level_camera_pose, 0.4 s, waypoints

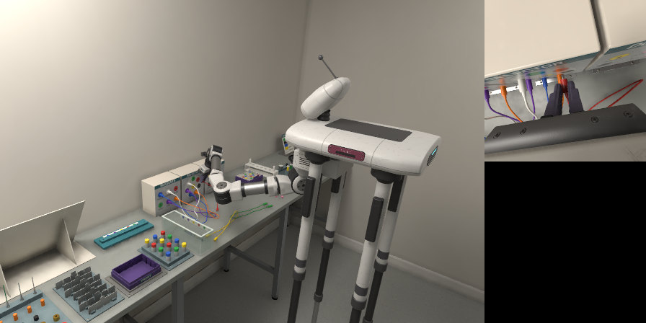R -188 834 1873, -34 90 26, 61 0 79, 12. Base. Camera 966, 2 35 94, 100 -6 0
R453708718466590526561500579012 B500500500

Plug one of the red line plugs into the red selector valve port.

R451708719466590526561500579000
